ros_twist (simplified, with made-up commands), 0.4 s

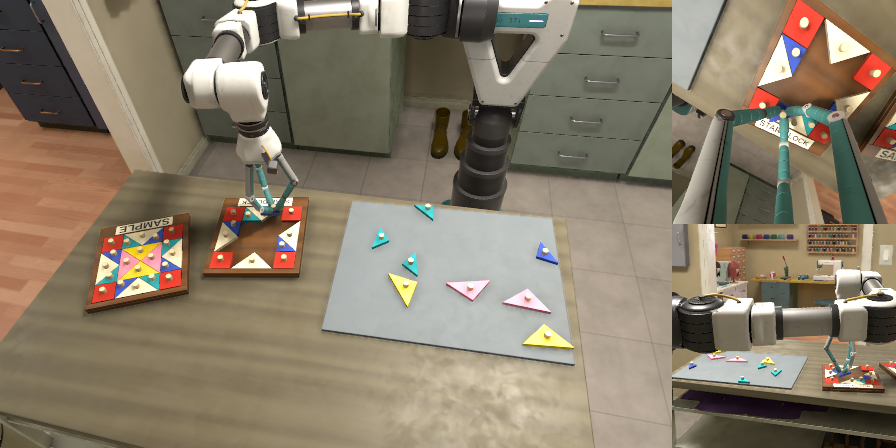R 496 -471 55, 0 0 -100, 16 -99 0, 7, tips 0 -11 199, 7 5 199, -8 5 199. Base. Camera 1143 -126 758, -65 -21 -73, -23 97 -7

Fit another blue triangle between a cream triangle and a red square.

twist: {linear: {x: 0.000, y: 0.000, z: 0.000}, angular: {x: 0.01, y: 0.01, z: -0.01}}
gripper: {position: 0.000}
thumb: {thumb_x: 0.000, thumb_y: 0.000, thumb_z: 0.000}
index: {index_x: 0.000, index_y: 0.000, index_z: 0.000}
middle: {middle_x: 0.000, middle_y: 0.000, middle_z: 0.000}
cmd_vel: {linear: {x: 0.000, y: 0.000}, angular: {z: 0.000}}
